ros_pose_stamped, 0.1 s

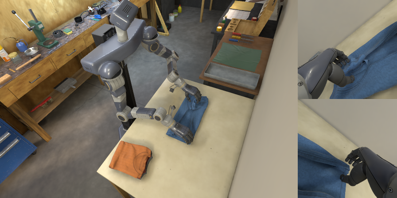R 540 -178 830, 31 0 -95, 95 0 31, 44, tips 15 17 124, 21 77 125, 4 76 125, -13 74 122, -28 76 110. L 469 119 838, 31 0 -95, -95 0 -31, 43, tips 15 -17 124, 21 -76 125, 4 -75 125, -13 -75 122, -28 -76 109. Base. Camera 715 -729 1859, -41 53 -75, 85 51 -10
right_pose: {position: {x: 0.5402, y: -0.1777, z: 0.8298}, orientation: {x: 0.699, y: 0.698, z: 0.112, w: 0.112}}
right_gripper: {position: 0.0440}
right_thumb: {thumb_x: 0.0150, thumb_y: 0.0171, thumb_z: 0.1244}
right_index: {index_x: 0.0207, index_y: 0.0766, index_z: 0.1254}
right_middle: {middle_x: 0.0039, middle_y: 0.0757, middle_z: 0.1255}
right_ring: {ring_x: -0.0128, ring_y: 0.0737, ring_z: 0.1218}
right_little: {little_x: -0.0279, little_y: 0.0759, little_z: 0.1096}
left_pose: {position: {x: 0.4686, y: 0.1189, z: 0.8385}, orientation: {x: -0.698, y: 0.698, z: -0.112, w: 0.112}}
left_gripper: {position: 0.0434}
left_thumb: {thumb_x: 0.0149, thumb_y: -0.0171, thumb_z: 0.1243}
left_index: {index_x: 0.0211, index_y: -0.0761, index_z: 0.1249}
left_middle: {middle_x: 0.0043, middle_y: -0.0750, middle_z: 0.1249}
left_ring: {ring_x: -0.0128, ring_y: -0.0751, ring_z: 0.1218}
left_little: {little_x: -0.0279, little_y: -0.0762, little_z: 0.1092}
base: {forward: 0.0000, left: 0.0000, turn_left: 0.000}

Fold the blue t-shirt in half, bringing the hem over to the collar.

right_pose: {position: {x: 0.5360, y: -0.1778, z: 0.8300}, orientation: {x: 0.703, y: 0.702, z: 0.082, w: 0.083}}
right_gripper: {position: 0.0426}
right_thumb: {thumb_x: 0.0150, thumb_y: 0.0179, thumb_z: 0.1244}
right_index: {index_x: 0.0208, index_y: 0.0756, index_z: 0.1255}
right_middle: {middle_x: 0.0038, middle_y: 0.0755, middle_z: 0.1253}
right_ring: {ring_x: -0.0126, ring_y: 0.0759, ring_z: 0.1217}
right_little: {little_x: -0.0272, little_y: 0.0777, little_z: 0.1093}
left_pose: {position: {x: 0.4641, y: 0.1184, z: 0.8388}, orientation: {x: -0.703, y: 0.702, z: -0.084, w: 0.083}}
left_gripper: {position: 0.0424}
left_thumb: {thumb_x: 0.0153, thumb_y: -0.0177, thumb_z: 0.1244}
left_index: {index_x: 0.0210, index_y: -0.0764, index_z: 0.1251}
left_middle: {middle_x: 0.0045, middle_y: -0.0756, middle_z: 0.1248}
left_ring: {ring_x: -0.0129, ring_y: -0.0753, ring_z: 0.1218}
left_little: {little_x: -0.0271, little_y: -0.0780, little_z: 0.1089}
base: {forward: -0.0002, left: 0.0000, turn_left: 0.000}
